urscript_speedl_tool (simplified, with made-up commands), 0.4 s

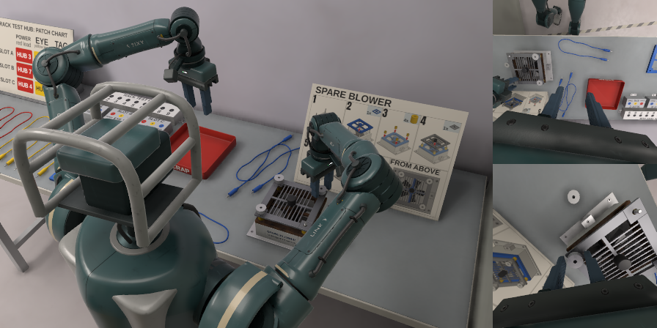R 140 860 858, 0 100 1, -80 0 -60, 35. L -159 614 918, 1 100 0, -78 1 62, 42. Base. Camera 968, -5 66 75, 100 7 0

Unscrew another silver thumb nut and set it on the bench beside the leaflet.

right: speedl(in_tool([0.000, 0.001, 0.000, 0.00, 0.00, 0.38]), a=5)
right: rq_move(208)
left: speedl(in_tool([0.000, 0.000, 0.000, 0.00, 0.00, 0.00]), a=5)
left: rq_move(157)
set_base([0.000, 0.000, 0.000])
